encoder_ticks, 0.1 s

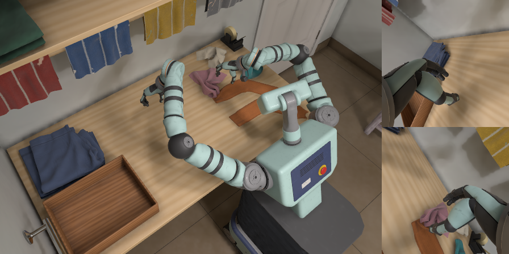R joints 134 50 -59 102 116 -112 99, 559 9 1003, 9 3 -100, 93 35 9, 60, tips 13 3 104, 18 76 106, 4 75 105. L joints 159 75 -109 81 138 -132 138, 627 340 1011, -3 -6 -100, -46 -88 7, 44, tips 13 -11 104, 18 -68 105, 4 -68 105. Torso joints 41. Base. Camera -118 731 2052, 44 -35 -83, -60 -80 2
3577,2616,1380,3207,3370,773,3177,60,13,3,104,18,76,106,4,75,105,3852,2901,810,2974,3616,542,3613,44,13,-11,104,18,-68,105,4,-68,105,41,0,0,2048

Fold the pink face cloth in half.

3575,2619,1379,3205,3369,772,3177,58,13,5,104,18,76,106,4,73,105,3844,2896,824,2980,3602,556,3597,42,13,-13,104,18,-66,105,4,-68,105,41,0,0,2048
